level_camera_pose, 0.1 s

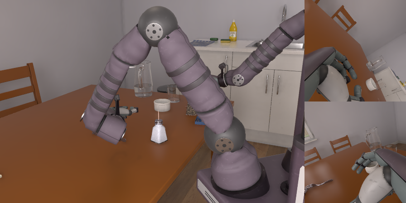R 153 379 1315, -83 53 -18, -32 -19 93, 80, tips 15 -6 140, 24 90 141, 6 89 141, -9 32 70, -22 32 63. L -94 376 1108, 57 6 82, 82 -13 -56, 5, tips 16 -24 121, 17 -54 121, 7 -35 78, -9 -32 69, -23 -32 62. Camera 540, -1 30 95, 100 3 0
R538595579417553482468481593080t500500500i500500500m500500500r500500500l500500500 L476594527557506582582487444005t500500500i500500500m500500500r500500500l500500500

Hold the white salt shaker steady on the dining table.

R529601567427559465449488585080m500501499r500500499l499500500 L483598528570506571571492430004t500499500i499498501m500500502l500500501
